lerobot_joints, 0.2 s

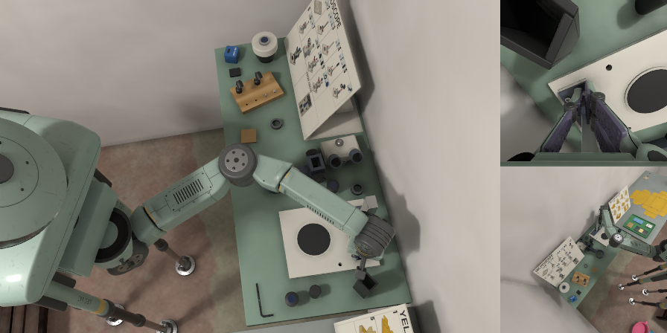R joints -49 99 93 74 84 93 70, 822 144 49, -2 9 -100, -100 9 3, 4. Torso joints 599. Base. Camera 708 -187 1295, -18 39 -90, 97 21 -10
{"j1.pos": -48.7, "j2.pos": 98.9, "j3.pos": 93.1, "j4.pos": 74.1, "j5.pos": 84.4, "j6.pos": 92.8, "j7.pos": 70.0, "grip.pos": 3, "t1.pos": 599.3, "forward.pos": 0.0, "left.pos": 0.0, "turn_left.pos": 0.0}

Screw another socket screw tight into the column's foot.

{"j1.pos": -48.2, "j2.pos": 98.5, "j3.pos": 92.8, "j4.pos": 73.4, "j5.pos": 85.0, "j6.pos": 93.7, "j7.pos": 96.7, "grip.pos": 1, "t1.pos": 599.3, "forward.pos": 0.1, "left.pos": 0.0, "turn_left.pos": 0.0}
